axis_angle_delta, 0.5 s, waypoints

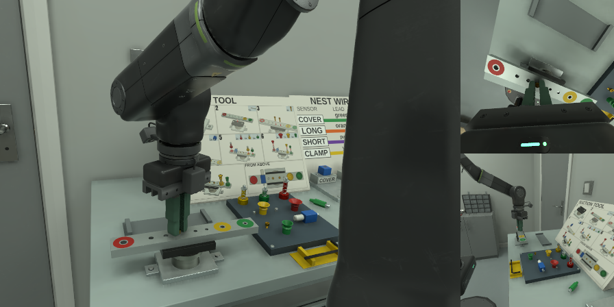R 482 83 84, 0 0 -100, 51 -86 0, 9. Base. Camera 18 194 364, 88 -38 -29, -37 -92 7

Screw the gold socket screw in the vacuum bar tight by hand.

position: 0.0 0.0 0.0; rotation: 0.00 0.00 1.00 41.8; gripper: 2.4
base: 0.0 0.0 0.0
